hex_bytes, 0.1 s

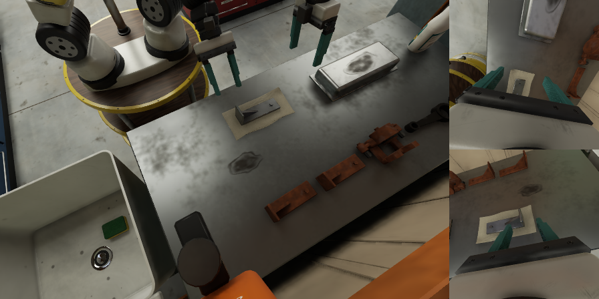R -3 515 438, 30 74 -60, -89 0 -45, 62. L 234 461 520, 8 98 -16, 45 -18 -88, 100. Camera 629, -2 92 40, 100 3 0

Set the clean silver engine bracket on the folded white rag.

87A8337847FD80080C28D800800800800800800170
